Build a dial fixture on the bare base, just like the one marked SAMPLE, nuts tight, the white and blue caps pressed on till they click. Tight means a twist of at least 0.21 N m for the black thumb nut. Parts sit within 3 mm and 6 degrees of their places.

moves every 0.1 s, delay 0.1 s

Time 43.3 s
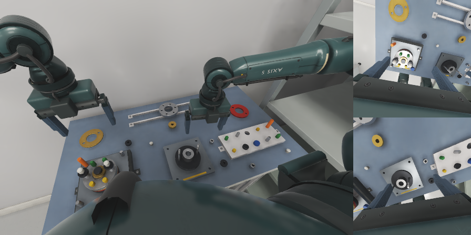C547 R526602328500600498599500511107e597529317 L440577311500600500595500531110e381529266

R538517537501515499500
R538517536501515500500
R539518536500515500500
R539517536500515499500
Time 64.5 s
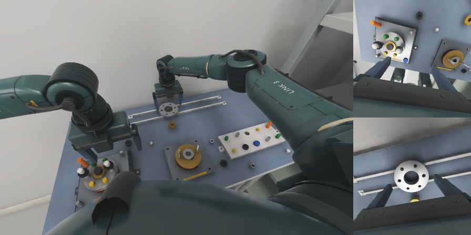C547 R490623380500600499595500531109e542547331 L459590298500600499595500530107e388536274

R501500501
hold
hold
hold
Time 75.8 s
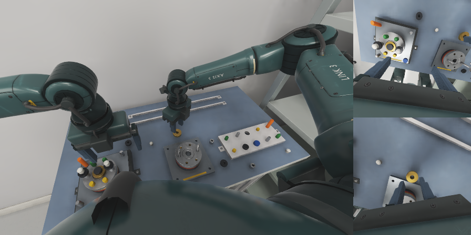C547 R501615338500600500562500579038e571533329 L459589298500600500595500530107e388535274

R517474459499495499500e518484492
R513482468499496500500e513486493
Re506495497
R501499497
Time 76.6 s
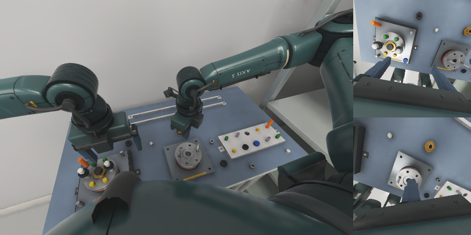C547 R508604322500600499556501583000e580527326 L459590298500600500595500530107e388536274

R499505507494513504540
R499506509493516506540
R499505509493516505540
R498505508492516505500
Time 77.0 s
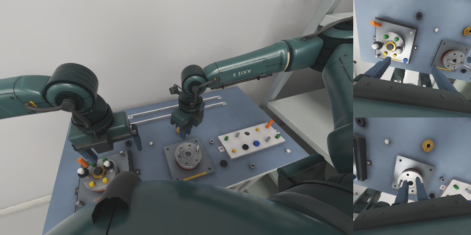C547 R507606324494599492569510571024e582530325 L459590298500600500595500530107e388536274

R498505508491516504500
R498505508491516504500
R498505509492515503500
R498505508492515503500
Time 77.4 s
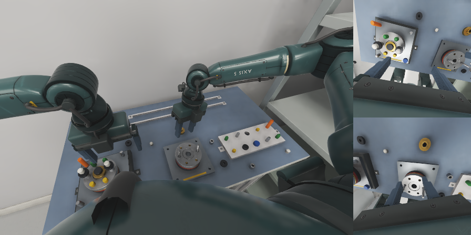C547 R507608328485597482583522551051e586533324 L459590298500600500595500530107e388536274

R499505508491515503500
R499505508490515502500
R498504508490514502500e500504500
R498504508490514501500
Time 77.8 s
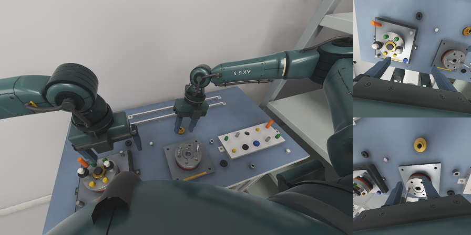C547 R506610331477594473591531529051e587537323 L459590298500600500595500530107e388536274

R499505508490514501500
R499505507490513501500
R499504508490513501500
R498504508489513500500
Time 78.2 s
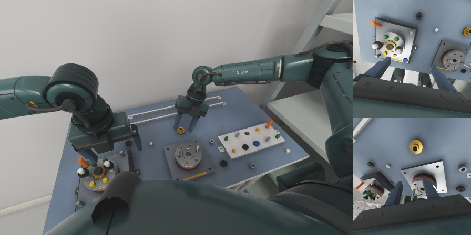C547 R505612334469589465594535506051e587539323 L459590298500600500595500530107e388536274

R498504508489513500500
R498504508489512500500
R499504508489512499500
R499504507488512499500
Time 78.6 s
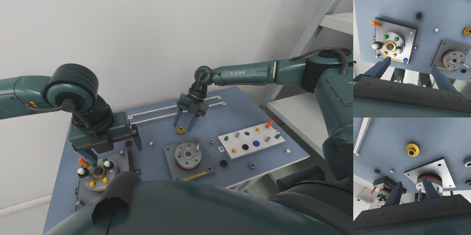C547 R505614338462582457593533483051e586543324 L459590298500600500595500530107e388536274

R499504507488512499500
R499504508488511499500
R499504508488510498500
R499503508488510498500
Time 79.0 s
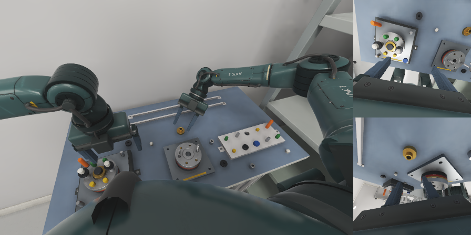C547 R504616341456575450589527462051e584547325 L459590298500600500595500530107e388536274

R499503507488510498500
R499503508488510498500
R499504508488510498500
R498504507488509497500
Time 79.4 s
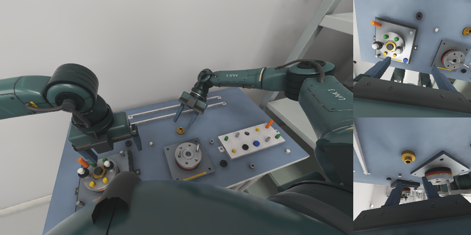C547 R504617344451567444583516446051e581550326 L459590298500600500595500530107e388536274

R499504507488509497500
R499503507488508497500e488505503
R500502506490507498500
R499501504494504499500
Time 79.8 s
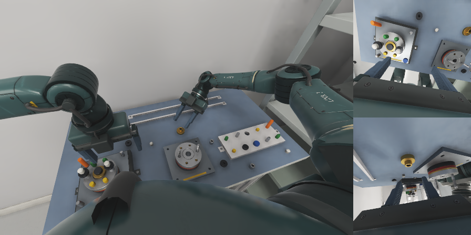C547 R503618347446559440576502435051e576553327 L459590298500600500595500530107e388536274

hold
hold
hold
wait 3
R501508498
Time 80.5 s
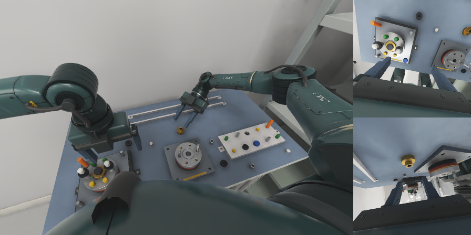C547 R503618348445557439574500433051e575554327 L459590298500600500595500530107e388536274

R501516497
R500518497
R499514499
R500512500
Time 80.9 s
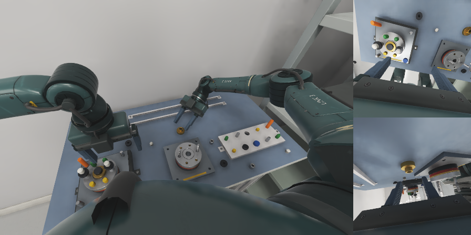C547 R503623347445557439574500433051e574557327 L459590298500600500595500530107e388536274

R500512500
R500512500
R500512500
R500512500
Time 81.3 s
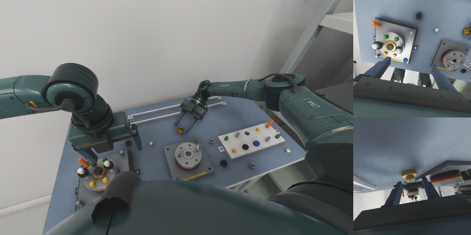C547 R503628347445557439574500433051e572560326 L459590298500600500595500530107e388536274

R500512500
hold
hold
R500501500
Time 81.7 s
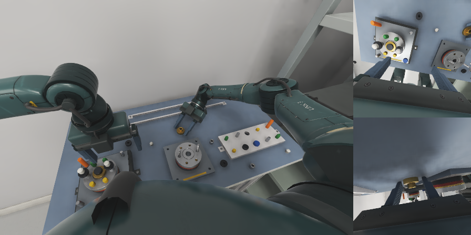C547 R503632347445557439574500433051e570563326 L459590298500600500595500530107e388536274

R500501500500500500460
R500501500500500500460
R500501500500500500460
R500501500500500500461
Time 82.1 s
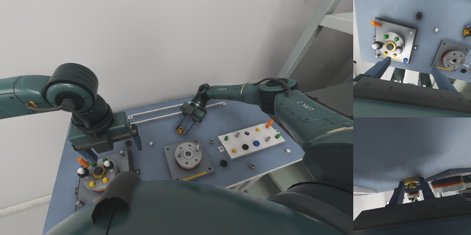C547 R503632347445557439574500433037e569563326 L459590298500600500595500530107e388536274

hold
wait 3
R500489500502499500500
R500478500505498501500
R500475501509497503500
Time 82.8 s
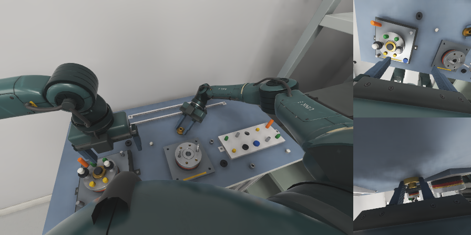C547 R503631347445557439574500433036e571562326 L459590298500600500595500530107e388536274

R501481500513495505500
R501487501515494505500e517483498
R500491501515494505500
R500494501515493505500
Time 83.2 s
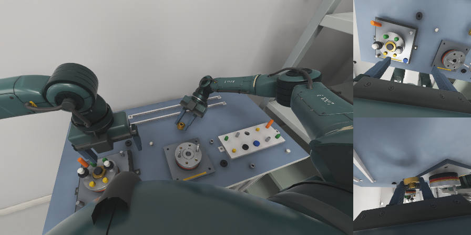C547 R504623347445564446578515439036e578555326 L459590298500600500595500530107e388536274

R501495501516493505500
R501495502516493504500
R501496501516493503500
R500497501516493503500
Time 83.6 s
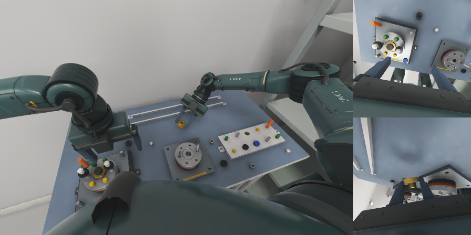C547 R504621347446572457582533453036e584551324 L459590298500600500595500530107e388536274

R501498501516492503500
R501498501516492503500
R501499501516492503500
R501499501517491502500e509492496
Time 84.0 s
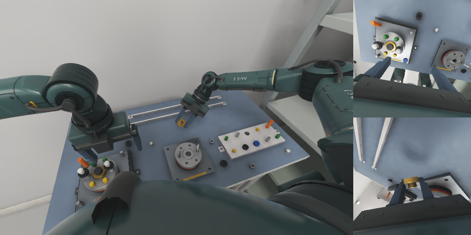C547 R504620348447579468584546471036e588548322 L459590298500600500595500530107e388536274

R501499502517491501500
R501499502516491501500
R501500501516491501500
R501500501516491500500
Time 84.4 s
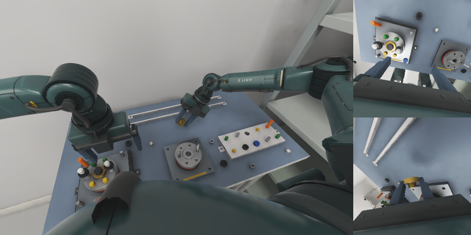C547 R505620349448584481585552494036e592546321 L459590298500600500595500530107e388536274

R501500501516491500500
R501500501516491499500
R501500501515491499500
R501500502515491499500e502494499
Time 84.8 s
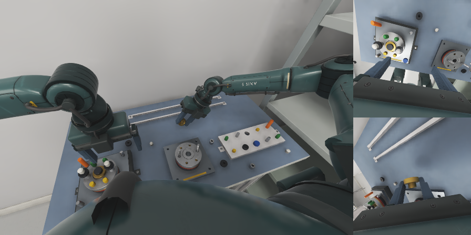C547 R505620349450587495585550518036e594544319 L459590298500600500595500530107e388536274

R501501502516491498500
R501501501516491497500
R501502501516491497500
R501502502516491497500
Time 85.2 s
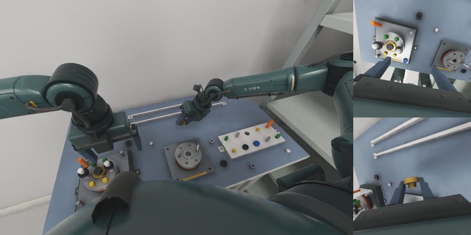C547 R505621350453588508582541540036e595542319 L459590298500600500595500530107e388536274

R502503501515491497500
R501503501515491496500
R501505501515491495500
R501506501515491495500
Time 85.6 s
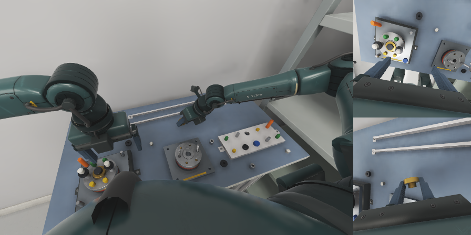C547 R506622350455587521577526558036e596542318 L459590298500600500595500530107e388536274

R501509501515491495500
R501512501514492495500
R501515501512494496500
R500514501507496498500
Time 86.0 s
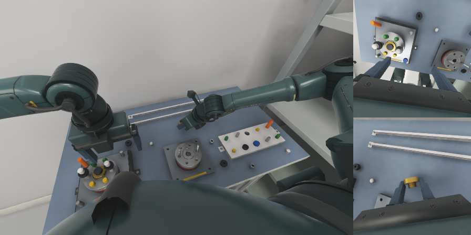C547 R506626351458584534570507571036e595545318 L459590298500600500595500530107e388536274

R500511501503498499500
R500509501
R501507500
R500504499
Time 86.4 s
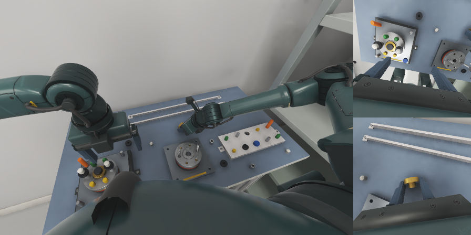C547 R506631351458583538567500574036e594549319 L459590298500600500595500530107e388536274

R500501500500500500514
R500500500
hold
hold
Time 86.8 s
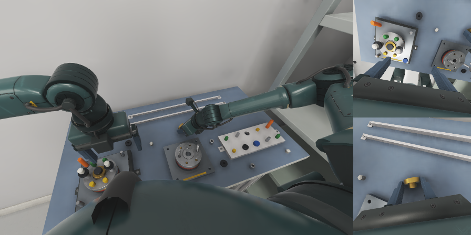C547 R506632351458582538567500574047e594550319 L459590298500600500595500530107e388536274

R500499500
R500491500
R500481500e503486500
R500474500
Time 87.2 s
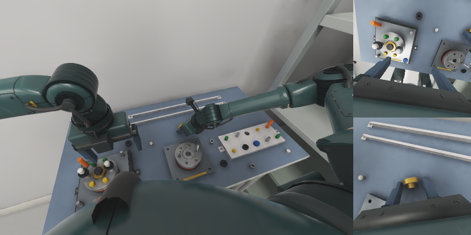C547 R506631351458583538567500574050e594549319 L459590298500600500595500530107e388536274

R500474500
R500477500
R500482500
R500487500
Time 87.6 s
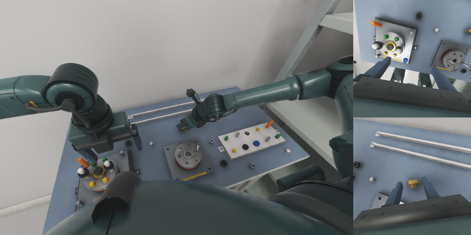C547 R506620351458583538567500574050e596543318 L459590298500600500595500530107e388536274

R500491500
hold
hold
hold
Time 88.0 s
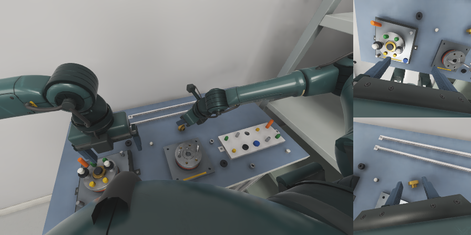C547 R506616351458583538567500574050e597541317 L459590298500600500595500530107e388536274

hold
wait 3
R500500500496505500500 L491500497
R500501500491511501500 L483500494
R499500500490513501500 L480500493
